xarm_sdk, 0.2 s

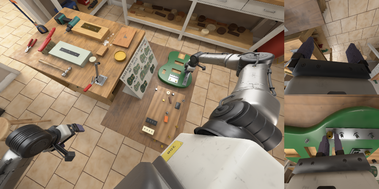R 310 -677 61, 1 0 -100, -61 79 0, 17. L 401 240 315, 0 0 -100, 0 100 0, 94. Base. Camera 202 -36 807, 26 -23 -94, -66 -75 0
right.set_servo_cartesian([309.9, -677.3, 60.7, -179.8, 0.2, -142.5])
right.set_gripper_position(158)
left.set_servo_cartesian([401.0, 240.0, 315.1, 180.0, 0.1, -180.0])
left.set_gripper_position(850)
base.move(0.0, 0.0, 0.0)

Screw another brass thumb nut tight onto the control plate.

right.set_servo_cartesian([283.1, -698.1, 60.9, -179.9, 0.1, -142.5])
right.set_gripper_position(153)
left.set_servo_cartesian([399.9, 239.7, 314.7, 180.0, 0.0, -180.0])
